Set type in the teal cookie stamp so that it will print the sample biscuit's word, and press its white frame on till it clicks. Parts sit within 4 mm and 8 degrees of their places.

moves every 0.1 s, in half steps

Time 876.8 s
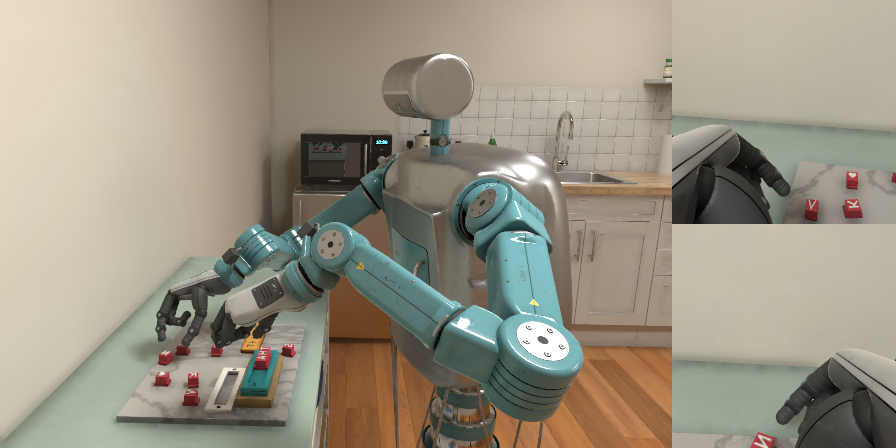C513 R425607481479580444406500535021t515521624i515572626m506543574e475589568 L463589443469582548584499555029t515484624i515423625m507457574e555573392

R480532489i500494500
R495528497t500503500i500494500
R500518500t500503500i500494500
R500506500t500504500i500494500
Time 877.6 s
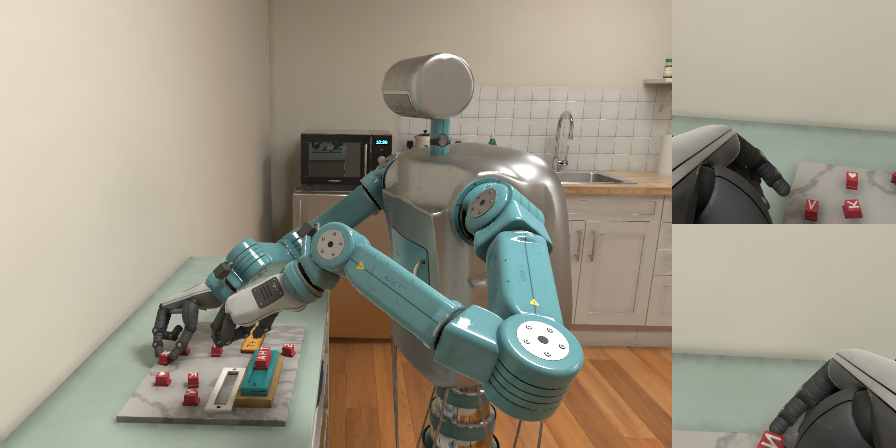C513 R422613480479580444406500535007t515529624i516559626m506543575e477590567 L463588443469582548584500555029t515484624i515423625m507457574e555573392

Rt500502500i500496499
Rt500506498i501493497m500500498
Rt501511497i502489495m500500497
Rt501512496
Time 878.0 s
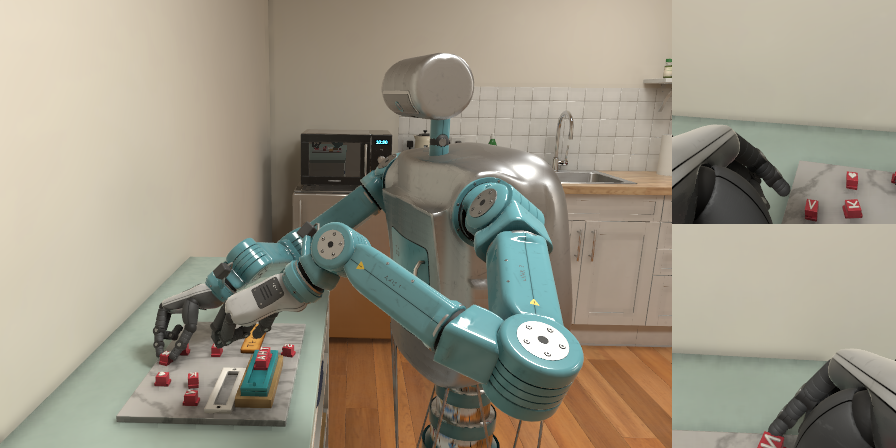C513 R422613480479580444406500535006t515529624i516556625m506543573e477590567 L463588443469582548584500555029t515484624i515423625m507457574e555573392

Rt501513497i501488496m500500497
Rm500500497
Rm500500497
R500496498500504500500i502488496m500500497
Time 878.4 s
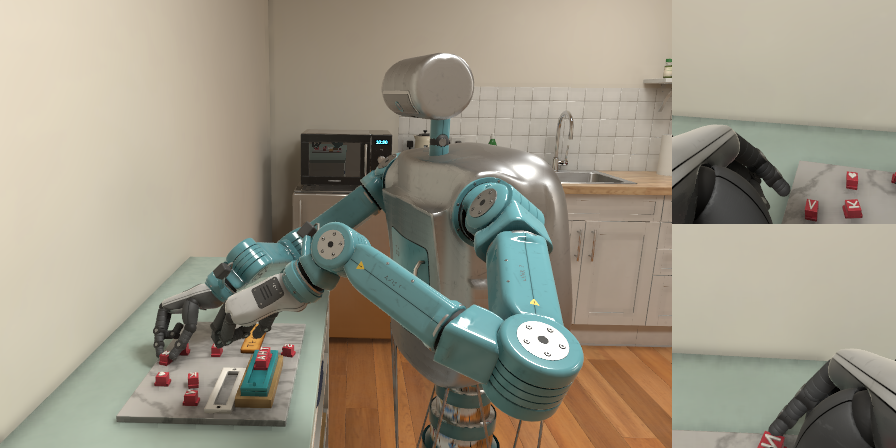C513 R422613480479580444406500535005t515530624i516557626m506543569e477590567 L463588443469582548584500555029t515484624i515423625m507457574e555573392

R503488497500510500500
R506486491498522500500m500500497
R511492488498536500500
R516500483500544500500m500500497e512486435
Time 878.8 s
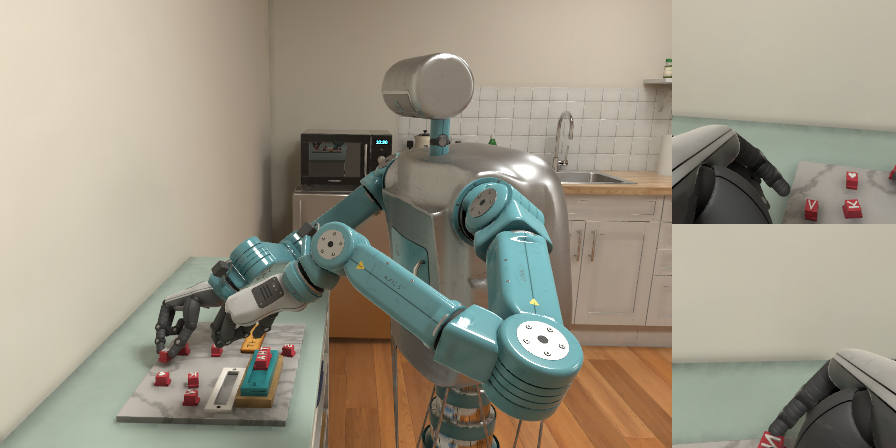C513 R423611478471580447413501549005t515530624i516557626m506544566e478590560 L463588443469582548584500555029t515484624i515423625m507457574e555573392

R518502482502546500500e505470431
R511504486502540500500m500501497e503466441
R506510493500528500500e505478460
R502512498500516500500e505488479
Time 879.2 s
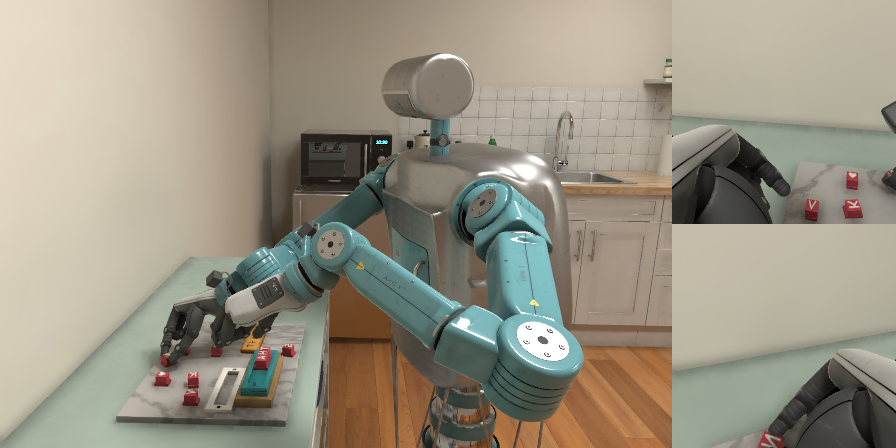C513 R425612476457580457430500571006t515530624i516557626m506544563e479584548 L463588443469582548584500555029t515484624i515423625m507457574e555573392

hold
hold
hold
R500498500t501506498i501494498
Rt500499500i500499500e494492501
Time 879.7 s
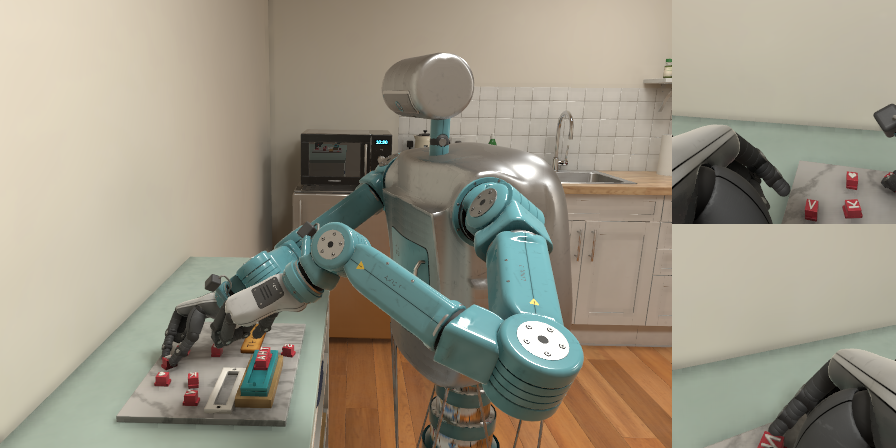C513 R425613476456580459432500573006t515530624i516557626m506545563e479584547 L463588443469582548584500555029t515484624i515423625m507457574e555573392

R500498500i500501500
R500496500t500499500i500502500e491488502
Rt500499500i500502500e494490501
Rt500497500i499503500
